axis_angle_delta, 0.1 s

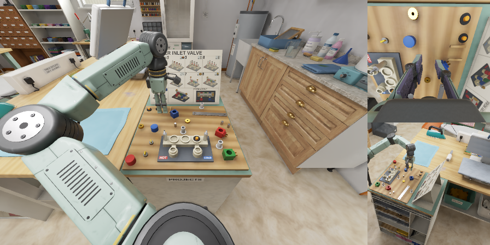R 699 94 104, -1 -1 -100, 100 0 -1, 30. Base. Head 0 43. Camera 238 0 434, 73 0 -68, 0 -100 0

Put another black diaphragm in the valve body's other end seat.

position: 3.9 3.9 -1.1; rotation: 0.56 -0.83 -0.04 0.6
base: 0.0 0.0 0.0
head: -0.1 0.0
